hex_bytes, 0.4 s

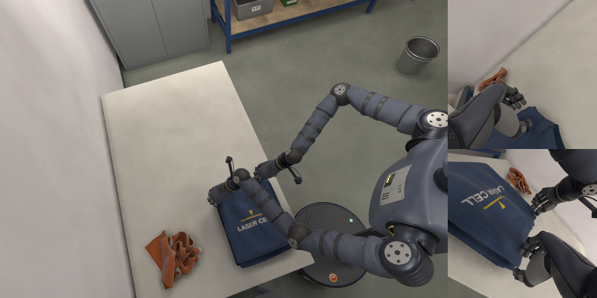R 154 1228 430, -4 99 10, -94 0 -33, 31, tips 15 24 125, 21 70 125, 4 70 125, -12 70 122, -27 72 109. L -69 1229 348, 1 100 0, 94 -1 33, 31, tips 15 -24 124, 21 -70 125, 4 -70 125, -12 -71 122, -28 -73 110. Base. Camera 2113, -3 90 43, 100 4 0

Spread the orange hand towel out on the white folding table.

7DA7FC6957FE7FE80093F7FE7C17FF8018328007FF8348008008358017FF83F8017E58026868018038009317FF8278008007D98008007D78008007D78018007D7800800800800
